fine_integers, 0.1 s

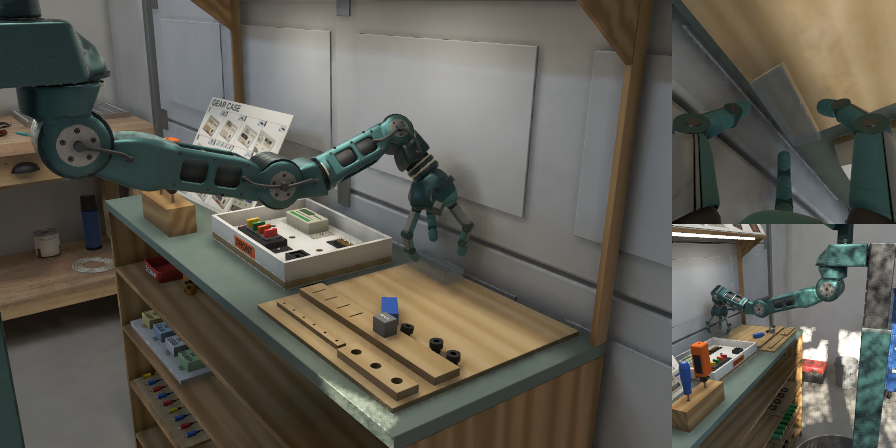R 727 -108 908, 15 0 -99, -43 90 -7, 88, tips 0 -52 153, 45 26 153, -45 26 153. Base. Camera -148 -1057 1389, 52 79 -32, 83 -56 -1
72722,-10765,90789,-6634,29177,-531,8770,0,-5212,15253,4501,2598,15263,-4535,2618,15287,0,0,0

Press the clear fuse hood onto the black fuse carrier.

72897,-10698,90328,-6635,29181,-530,8810,0,-5154,15238,4430,2550,15250,-4571,2603,15284,1,0,2
